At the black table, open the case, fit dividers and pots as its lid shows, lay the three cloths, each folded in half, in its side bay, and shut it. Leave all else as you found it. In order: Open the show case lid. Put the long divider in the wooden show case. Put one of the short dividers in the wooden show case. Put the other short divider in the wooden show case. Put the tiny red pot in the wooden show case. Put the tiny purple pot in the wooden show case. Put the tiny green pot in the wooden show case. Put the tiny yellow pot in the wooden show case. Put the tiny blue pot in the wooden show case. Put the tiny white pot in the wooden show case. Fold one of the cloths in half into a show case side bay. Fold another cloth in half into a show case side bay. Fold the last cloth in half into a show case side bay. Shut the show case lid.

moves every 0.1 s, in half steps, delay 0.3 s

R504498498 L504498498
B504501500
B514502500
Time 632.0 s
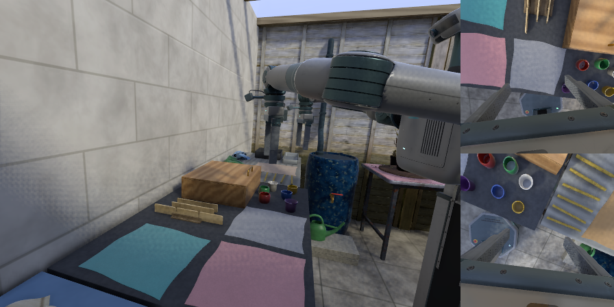C511 R599547552500600500503500600128e671475596 L537542445500600500503500600128e561485364

L498500496 B527504500
B538505500
B544506500
B546507501
B542507501
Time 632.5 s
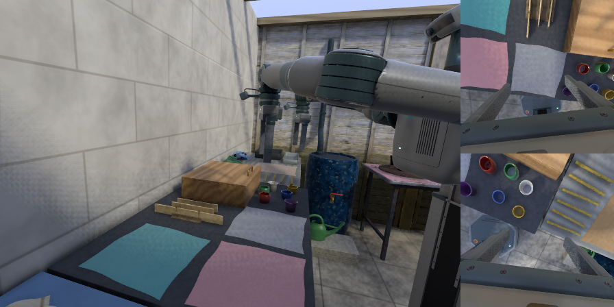C511 R592547551500600500503500600128e665475596 L530541444500600500503500600128e555486363

B534505500
B522503500
hold
hold
hold
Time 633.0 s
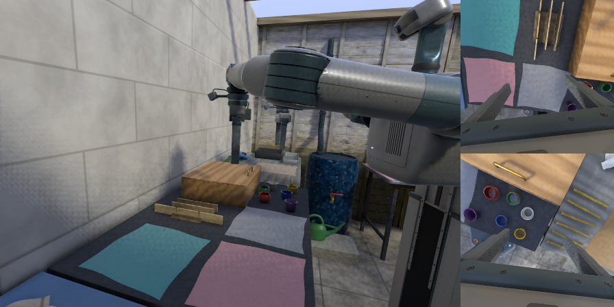C511 R568547548501600500503500600128e642475593 L507542441501600500503500600128e532485360

hold
hold
hold
hold
hold
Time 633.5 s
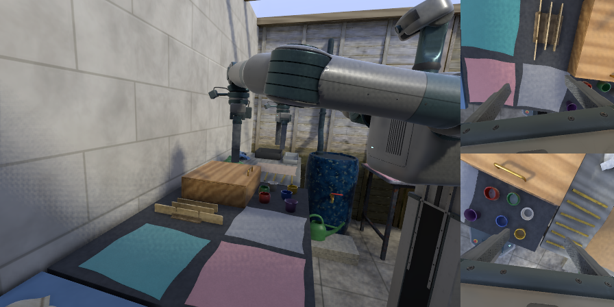C511 R568547548500600500503500600128e640475593 L507542441500600500503500600128e531485360

hold
hold
hold
hold
R487504489501504506500
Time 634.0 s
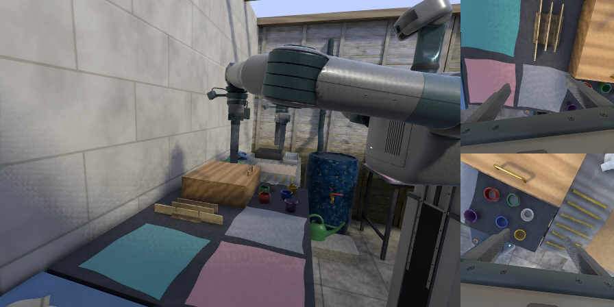C511 R568547548500600500503500600128e640475593 L507542441500600500503500600128e530485360

R471510477502506512500
R452520462504510520500
R436524453504514525500
R423528446505516529500
R417530440504516532500
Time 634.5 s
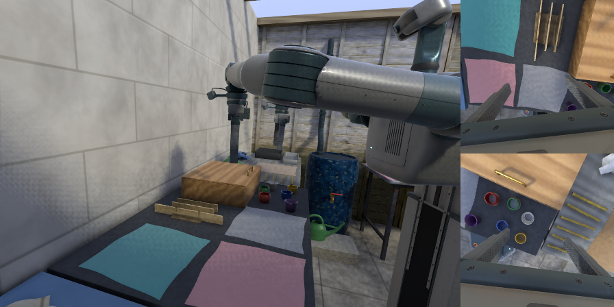C511 R565549546496600501505499600128e638476593 L507542441500600500503500600128e530485360

R416530438505516534500
R415530437503516535500
R415530437503516535500
R417534440503516535500
R425542445504514532500
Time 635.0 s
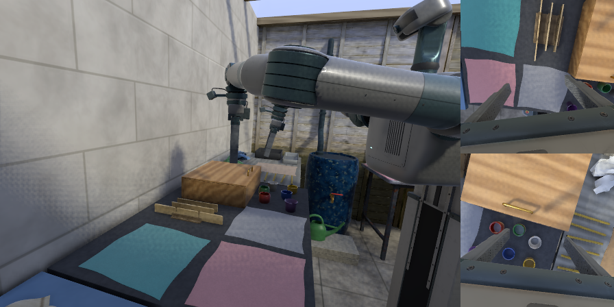C511 R550554537479597507517497599128e623463588 L506542441500600500503500600128e530485360

R436552453501512527500
R452560467501508518500
R470566482
R483560493
R492548498
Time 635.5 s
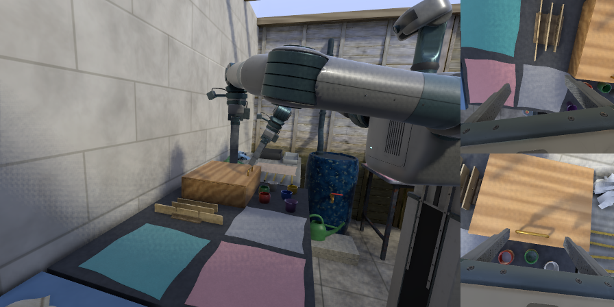C511 R533563526459590514528498596128e599458579 L506542441500600500503500600128e530485360

R497528499
hold
hold
hold
hold
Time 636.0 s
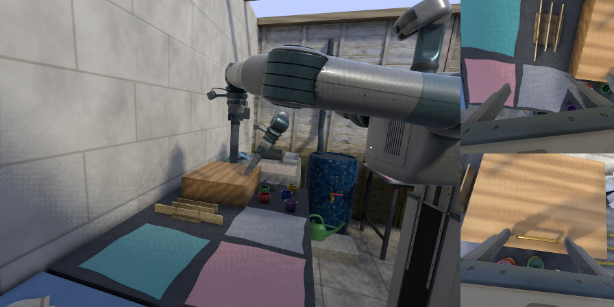C511 R528575524455588514530499595128e589465576 L507542441500600500503500600128e530485360

hold
hold
R504496498
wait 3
R503498496500500500494
hold
R503498496500500500494
hold
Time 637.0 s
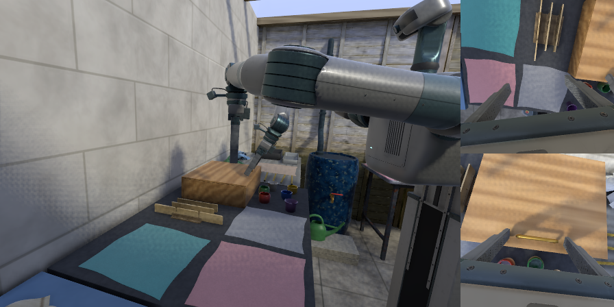C511 R529575524455588514530500595128e589465576 L507542441500600500503500600128e530485360

R502498499500500500494
hold
R502498499500500500494
hold
R504496498501500502494
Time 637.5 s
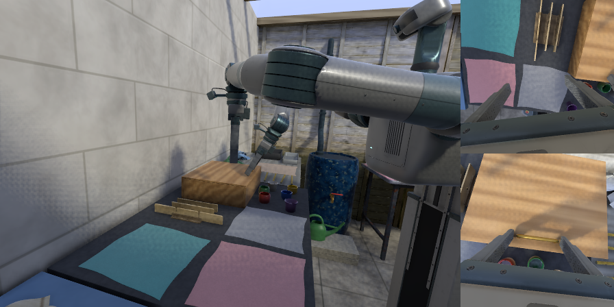C511 R529575524456588514530500595110e589465576 L507542441500600500503500600128e530485360

hold
R503496496500500500494
R501498497
R501498497500500500494
hold
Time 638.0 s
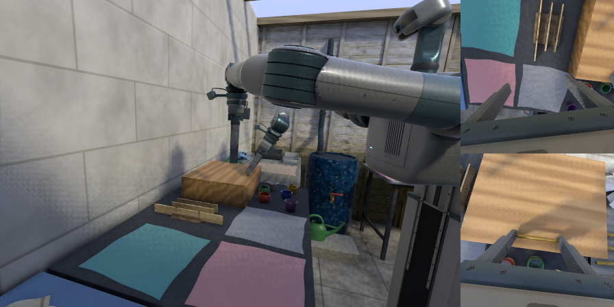C511 R529575524455588514530500595098e589465576 L507542441500600500503500600128e530485360

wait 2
R501496497
R501492497
R499488498
R498484496
R496482497
R496480497
R496480497
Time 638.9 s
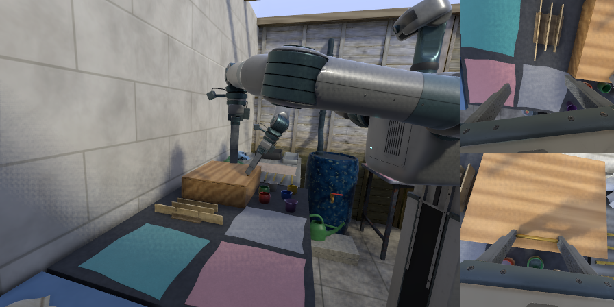C511 R529575524456588514530500595097e589465576 L506542441500600500503500600128e530485360

R496482497498500501500
R495482498
R495482498
R494484497
R494486497
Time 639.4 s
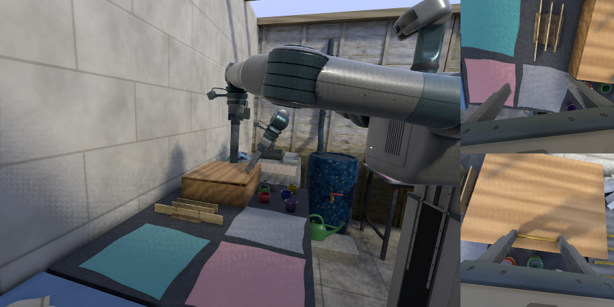C511 R529572524456589514530500595098e590463576 L507542441500600500503500600128e530485360

Re501506502
hold
hold
hold
R492484498
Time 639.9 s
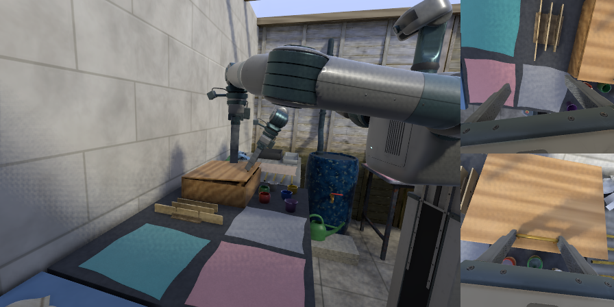C511 R528570524457589513530500596097e592461576 L507542441500600500503500600128e530485360

R490470499
R484454500
R479446500
R476438502
R472434504501500502500
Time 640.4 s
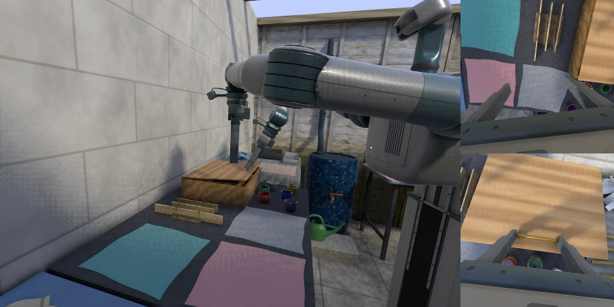C511 R528568525457589513530500595098e592461576 L507542441500600500503500600128e530485360

R471432505
R467434506501500502500
R465436507
R464436508501500502500
R460438510
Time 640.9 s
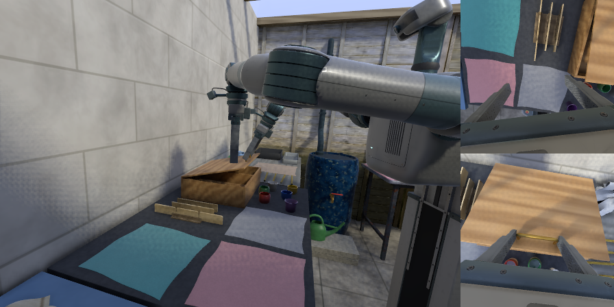C511 R524556525458590513530500595098e597453575 L507542441500600500503500600128e530485360

R457440510501500502500e503480489
R456442510
R452442512501500502500
R450446513
R450450513501500502500
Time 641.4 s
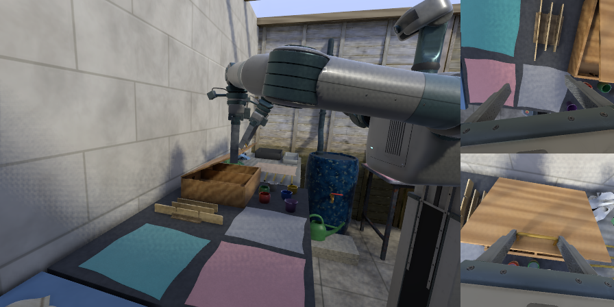C511 R519545527459590512530500595098e600446573 L507542441500600500503500600128e530486360

R452456512
R454462511501500502500
R460470510
R467478506
R477488503
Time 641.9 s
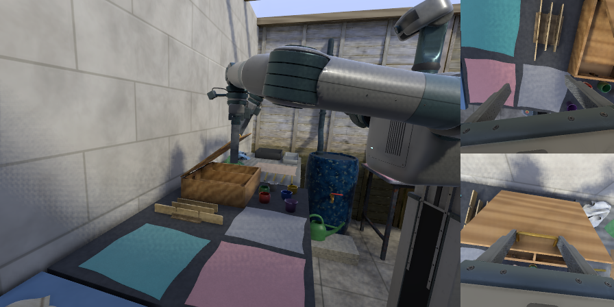C511 R510532530461591512530500595098e600442570 L507542441500600500503500600128e530486361

hold
hold
hold
hold
R485498501501500502506
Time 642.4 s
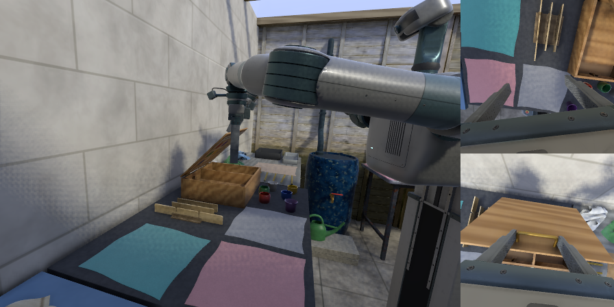C511 R505528531461591512530500595098e599440569 L507542441500600500503500600128e530486361

R473492505500500500500
R462486509
R453482514499498498500
R447478515
R442476515499500498500
R441476516
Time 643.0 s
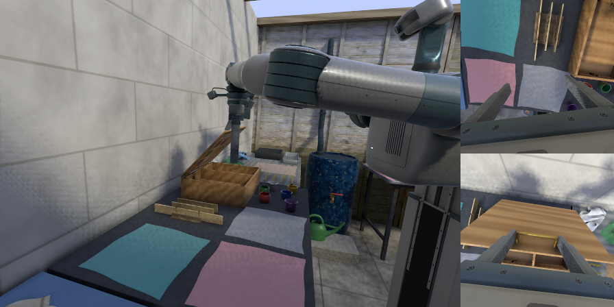C511 R502526532462591512531500595098e597440567 L507542441500600500503500600128e530486361

R439476517500500500500
R439478517500500500500
R439480517501500497500
R439482517
R439484517501500497500
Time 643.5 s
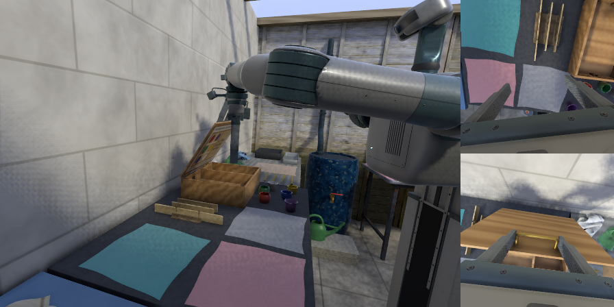C511 R491520536464592511530500595098e591439563 L507542441500600500503500600128e530486361

R439488517
R439490517499500498500
R439492517
R439494517501500497500
R442498515
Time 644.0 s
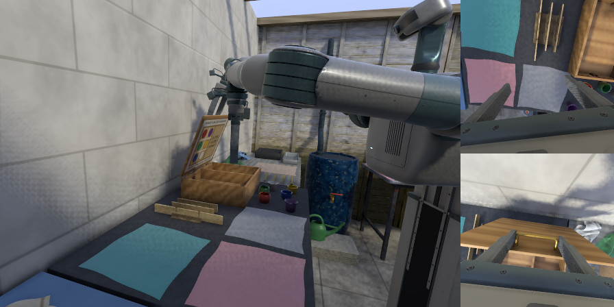C511 R479515540466593510530500595098e583440558 L507542441500600500503500600128e530485361

R449500514
R458502511502500499500
R470504507
R481504503
R491504500502500499500
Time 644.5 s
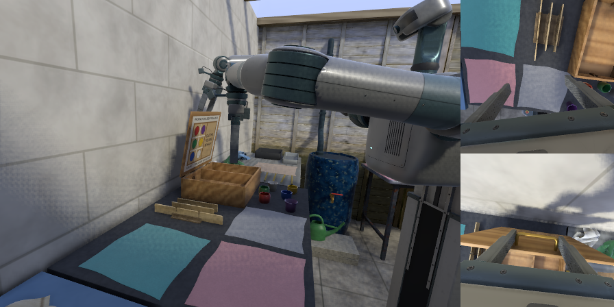C511 R466513544467594510530501595098e573444551 L507542441500600500503500600128e530485360

hold
hold
hold
hold
R499504498
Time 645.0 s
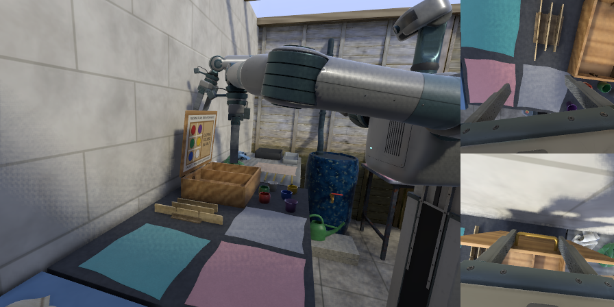C511 R462513545468594510530501595098e569446549 L507542441500600500503500600128e530485360

R497506499
R494506501501500497500
R492506502
R490508503
R489508504501498497500
R489508504
R489508504
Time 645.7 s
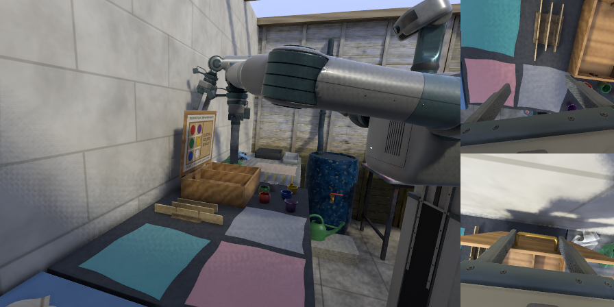C511 R461513545469594509530501595098e567447548 L507542441500600500503500600128e530485360

R489508504
R490508503e474524489
R489508504e475528491
R489508504e474534494
R489508504e471536493
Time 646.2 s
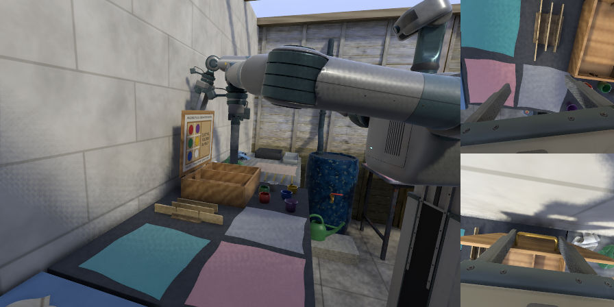C511 R458513546469595509530501595098e564449545 L507542441500600500503500600128e530485360

R489508504502500499500e472536490
R489510504e474536494
R488510502e477534495
R489510504e477536496
R505498497500500500500e496500493
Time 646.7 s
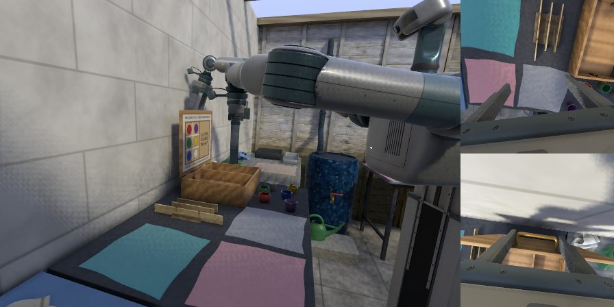C511 R455513547471595508530501595098e561454544 L507542441500600500503500600128e530485360

hold
hold
hold
hold
hold
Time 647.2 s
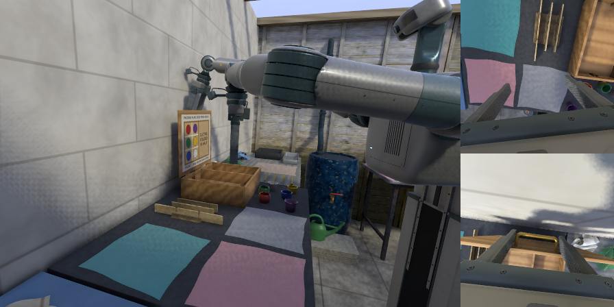C511 R454513548471595509530500595098e559455544 L506542441500600500503500600128e530485360

R504498498500500500510
R504498498500500500505
hold
hold
R503496496500500500513
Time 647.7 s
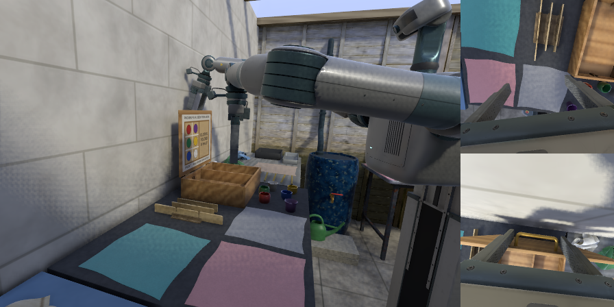C511 R454513547471595509530500595108e560455544 L506542441500600500503500600128e530485360

hold
hold
hold
R505498497500500500513
hold
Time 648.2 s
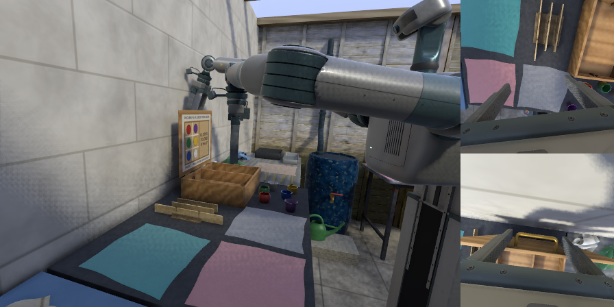C511 R454513547471595509530500595116e560455544 L507542441500600500503500600128e530485360

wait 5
R503496496
hold
R504496495
hold
hold
R505478497501500502500e493508495 L506498490
R505456497502500504500e494504494 L512498480
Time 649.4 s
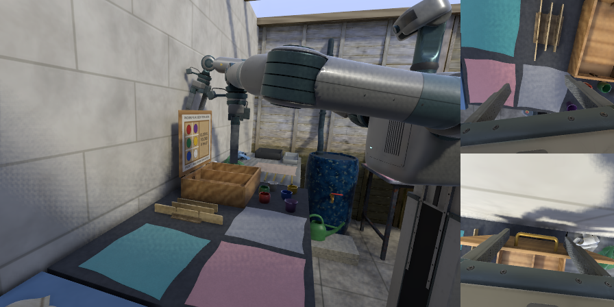C511 R455513547472595509530500595128e560455544 L506542441500600500503500600128e530485360

R505430497e494500489 L518498470
R511416496503500505491e497498495 L524498460500500500491
R536424492503500505500e527488524 L528498451500504500500
R567444489502500508489e558482560 L532498442500506500489
R591468487503500510500 L535498435500510500500
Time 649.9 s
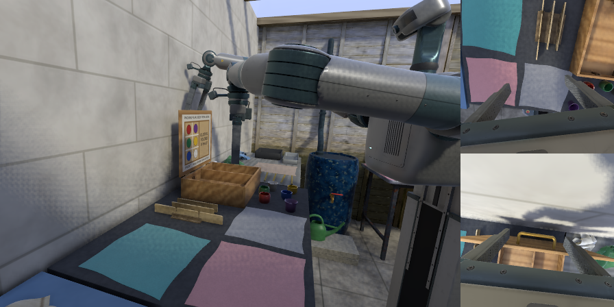C511 R455506547470595509530500595128e560454544 L508542438500600500503500600128e531485358

R606488486502500508494 L538500432500510500494
R609508486498500505500 L535504431500510500500
R608524489495500503494e579516578 L529506432500510500494
R604536491493498499500e574528574 L527508433500510500500
R604540494492498498494e571534568 L527508433499510498494
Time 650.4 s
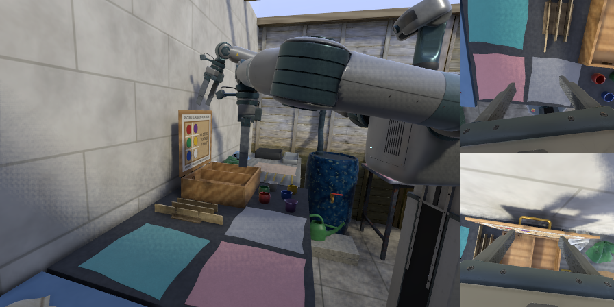C511 R470497545464593511530500595103e574450557 L515542426499600500509500600103e533486345

R605542496491498496500e570536562 L530508429499508498500
R606542495489500497494e571542559 L531508426499508498494
R606542495 L531510426500508500500
R606542495492500498494 L531510426500508500494
R605542496492500498500 L531510426500508500500
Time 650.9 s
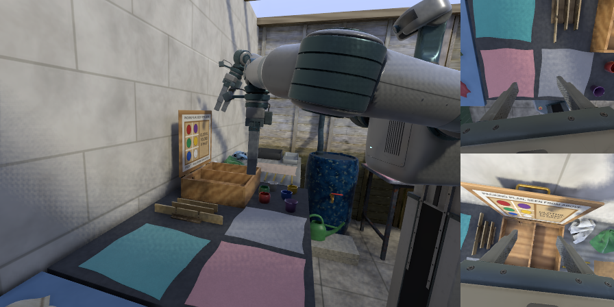C511 R489504544463593507530504595091e591455573 L519544413500600500515500599091e537488331

R605542496492500498494 L531508426500508500494
R603542496492500498500 L530508429499508498500
R603542496492498498494 L530510429499510498494
R603542496492498498500 L531510426499510498500
R602542495492500498495 L532510428500508500495
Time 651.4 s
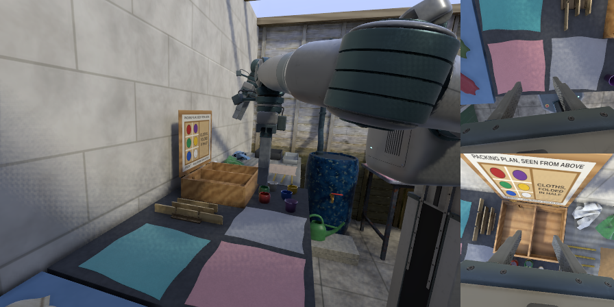C511 R513514544464593502530510595073e608464585 L526546397499600500521500598073e543491316

R596538496492500498500 L527508433500508500500
R586534494492500498500 L525508441500506500500e539502451
R569526497 L519506451500506500500
R553520496496500497500 L516504462
R533512498 L512502475
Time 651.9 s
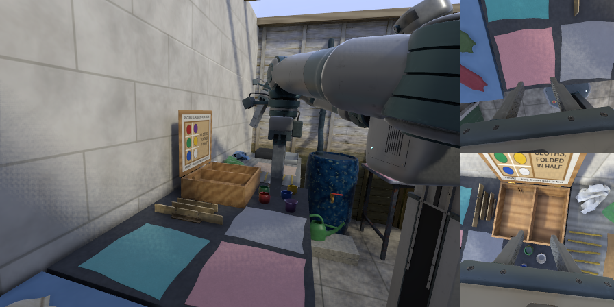C511 R533523543464593496529515594062e625478592 L532548382500600500528500596062e552493302

R517506498499500498497 L507500487499502498497
hold
R504498498
hold
hold
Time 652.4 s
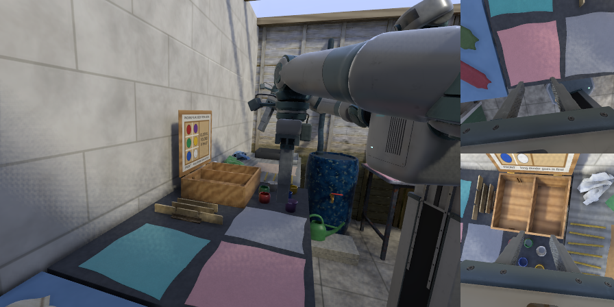C511 R542527543465593494530517594059e632487594 L534549376500600500530500595059e558493295

hold
hold
hold
hold
R502498499
R500498500 L503498496
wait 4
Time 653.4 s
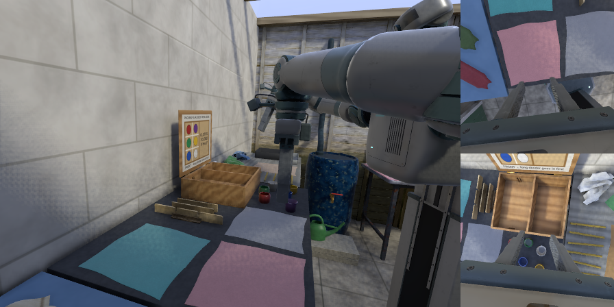C511 R542527543465594494530517594059e632487594 L534549376501600500530500595059e558493296

hold
R503500501
R504500503498502501500
R505502504
R504502507497504499500
R506504511497504499500
R505506513497506499500
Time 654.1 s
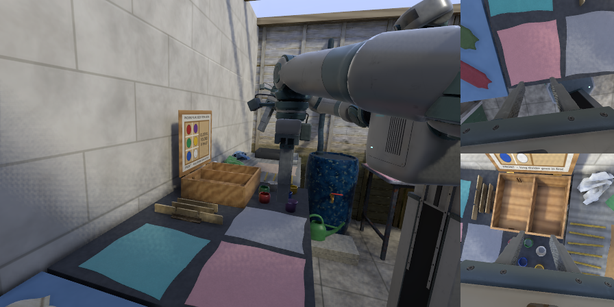C511 R542527544465594494530518594059e632487594 L534549376501600500530500595059e558493295

R506508515497506499500
R507508517496508497500
R508510519496508497500
R508512519494510497500
R507516521494510497500
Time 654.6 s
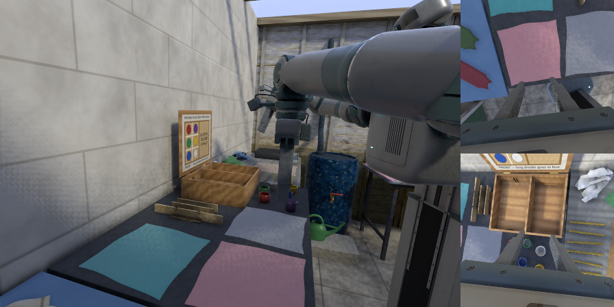C511 R542529546465594493533519592059e634490595 L534549376501600500530500595059e558493295

R507518521494510497500
R507520521494510497500
R508524519492510498500e512526500
R507526517491510496500
R506528515491510496500
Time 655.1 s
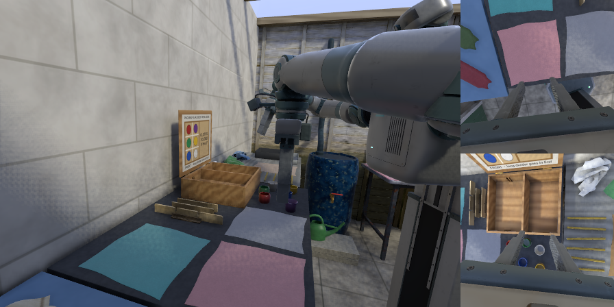C511 R543532551467594491540523589059e637494595 L534549376501600500530500595059e558493295

R502530512488510495500
R502534508488508495500
R498536505488508495500
R497538499488508495500e484568495 Le496502502
R495540496488506495500e476580493
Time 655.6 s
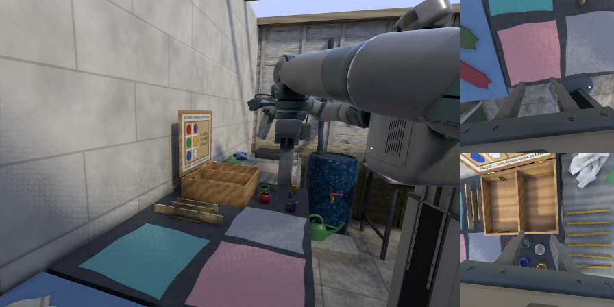C511 R544538555470594486547528584059e640499595 L534549376500600500530500595059e558494295

R489542488485506494500e467592490
R483554477485504492500e458594489
R475562466482502492500e449590487
R469564455481500490500e441586484
R464560451482498492500e439570483
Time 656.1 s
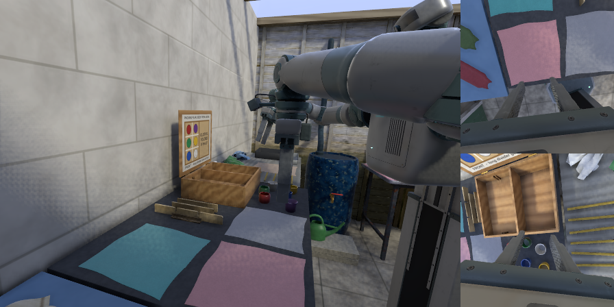C511 R544544556471594481552532579059e641505595 L534549376501600500530500595059e558494295

R465552448484496491500e441558484
R469542451489496492500e444544485
R471536450490494494500e443538483
R470532448492494493500e439538481
R468528445492492493500e437532480
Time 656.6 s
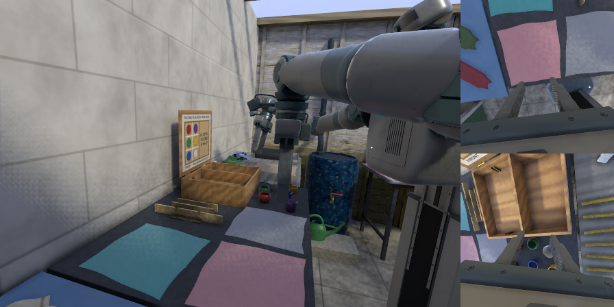C511 R539555550477593471554537575059e632520592 L534549376501600500530500595059e558494295

R464526442494492494500e431526478
R465522439496490493500e429520477
R464518438497490495500e429512477
R464514438499488494500e425508475
R463510440502488495500e425502475 L504498498
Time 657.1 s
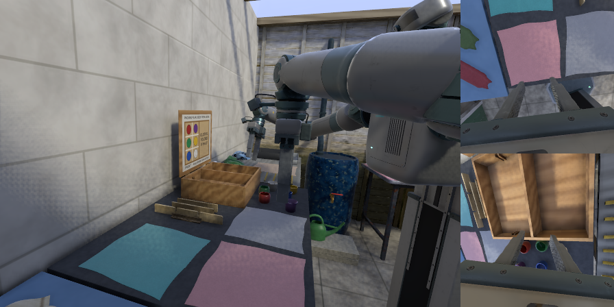C511 R531563538484592464553539576059e620527588 L534549376500600500530500595059e558494295

R464506442504488495500e424498473
R465502444505488497500e426492472
R466500446507488496500e426486472
R468496449507488496500e427480471
R469494451510488497500e427474471
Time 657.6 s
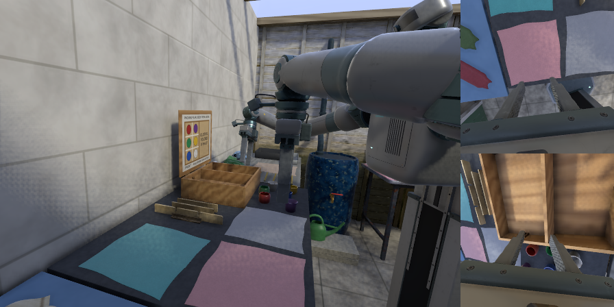C511 R523566525492593463548536580059e604528584 L534549376501600500530500595059e558494295

R470492457510488497500e432470471
R470490462512488498500e435466472
R473488467512490498500e440462473
R473486471513490500500e442460472
R475484475515490499500e446460472
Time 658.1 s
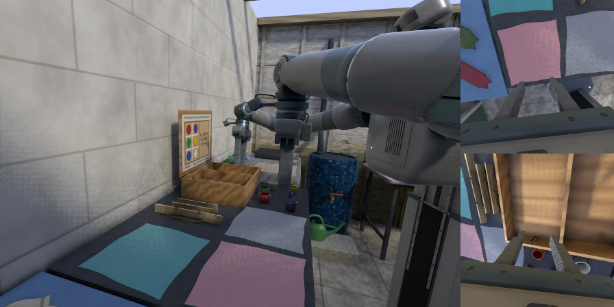C511 R516566516497595468542530586059e590523578 L534549376501600500530500595059e558494295

R475482479516492500500e448458471
R477482483516492500500e454454475
R478482489514494501500e460458476
R479480491514494501500e462460475
R481480494514496501500e468460479
